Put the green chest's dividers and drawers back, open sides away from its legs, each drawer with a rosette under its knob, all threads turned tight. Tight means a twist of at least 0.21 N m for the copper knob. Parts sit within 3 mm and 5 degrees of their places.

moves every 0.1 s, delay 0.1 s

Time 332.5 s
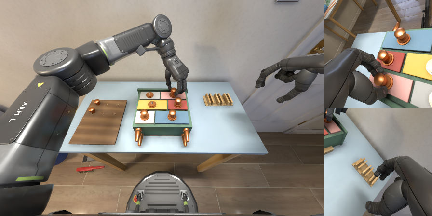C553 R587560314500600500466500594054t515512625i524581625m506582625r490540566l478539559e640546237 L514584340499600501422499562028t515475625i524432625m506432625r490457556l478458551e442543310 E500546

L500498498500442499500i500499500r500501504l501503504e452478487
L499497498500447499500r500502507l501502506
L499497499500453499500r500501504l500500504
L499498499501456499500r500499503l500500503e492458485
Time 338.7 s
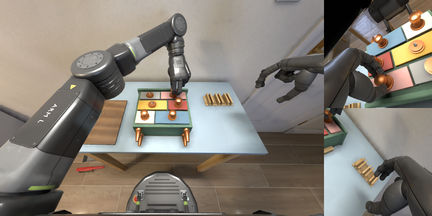C553 R587560315500600500466500594054t515512625i524581625m506582625r490540566l478539559e640546237 L515584340501600500478500598020t515471624i524436625m506436625r490457556l478458551e462543309 E500546

Lt499485496i499507498m500507498
Lt500495499i500502500m500502500e502496499
L499499499500497500500t500501500i500499500m500499500
L499499499500489500500t500501500i500499500e488496502
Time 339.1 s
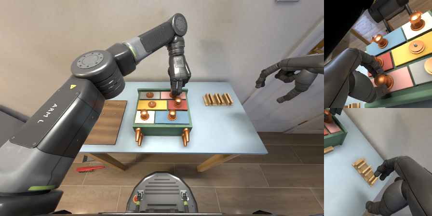C553 R588560315500600500466500594054t515512625i524581625m506582625r490540566l478539559e640546237 L515584340500600500478500598021t515471625i524436625m507435625r490457556l478458551e462543309 E500546

L499499499500471500500t500501500i500498500m500498500
L498499499501454500500t500501500i500498500m500497500
L498498499500444499500t500503500i500497500
L498498499500442499500e434497495
